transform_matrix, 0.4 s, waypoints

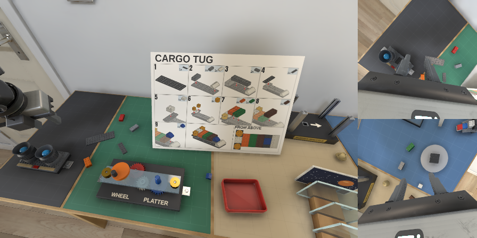R 187 -609 908, 16 -35 -92, -91 -42 0, 58. L 444 329 934, 40 11 -91, 26 -97 0, 37. Base. Camera 119 -8 1264, 67 -7 -74, -10 -100 0
right matrix: 0.384 -0.909 0.160 0.187 -0.837 -0.416 -0.355 -0.609 0.389 0.002 -0.921 0.908; gripper: 0.058
left matrix: 0.878 0.261 0.401 0.444 0.238 -0.965 0.108 0.329 0.416 0.000 -0.909 0.934; gripper: 0.037
base: 0.000 0.000 0.000

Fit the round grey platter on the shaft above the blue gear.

right matrix: 0.187 -0.979 0.080 0.153 -0.894 -0.203 -0.400 -0.667 0.408 0.003 -0.913 0.895
left matrix: 0.878 0.261 0.401 0.444 0.238 -0.965 0.109 0.329 0.416 0.000 -0.909 0.934
